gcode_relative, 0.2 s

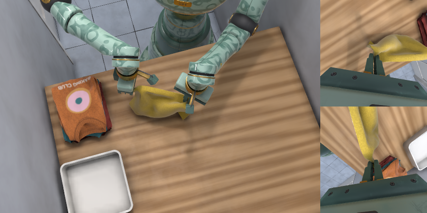R 446 -119 187, 14 0 -99, 99 4 14, 6. L 444 79 185, 12 -10 -99, -30 -95 7, 4. Base. Camera 766 64 1302, -24 -6 -97, -20 98 -1

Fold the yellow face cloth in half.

T1 G91 G1 X12.4 Y13.6 Z20.1 A0.1 B-0.7 C-1.2 S7.3
T2 G91 G1 X10.7 Y14.7 Z20.2 A-0.4 B-1.1 C7.0 S0.0
